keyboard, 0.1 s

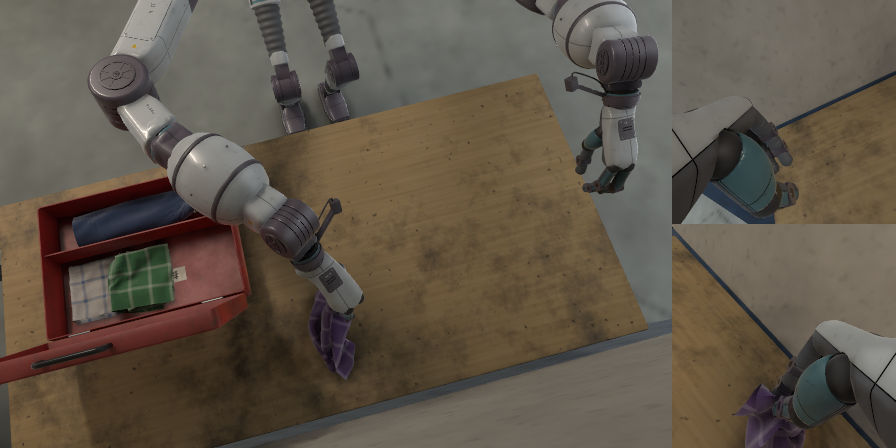R -22 1073 164, 3 100 -6, 59 -6 -81, 0, tips 20 46 154, 30 63 155, 5 63 154. L 508 1027 418, -9 98 -18, -30 14 94, 23, tips 21 -36 153, 30 -79 155, 6 -79 155. Base. Camera 2020, -3 96 29, 100 4 0

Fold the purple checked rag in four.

R> r1 L> x1
